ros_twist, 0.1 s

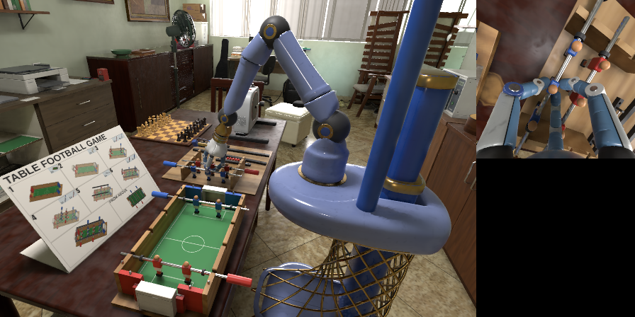R 499 -70 68, 31 1 -95, 0 -100 -1, 17, tips 0 -19 147, 13 8 145, -14 8 145. Base. Camera 131 840 620, 23 -86 -45, -96 -27 3

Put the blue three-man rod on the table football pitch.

twist: {linear: {x: 0.000, y: 0.000, z: 0.000}, angular: {x: 0.00, y: 0.00, z: 0.00}}
gripper: {position: 0.000}
thumb: {thumb_x: 0.000, thumb_y: 0.044, thumb_z: -0.028}
index: {index_x: -0.037, index_y: -0.023, index_z: -0.032}
middle: {middle_x: 0.035, middle_y: -0.025, middle_z: -0.029}
cmd_vel: {linear: {x: 0.000, y: 0.000}, angular: {z: 0.00}}
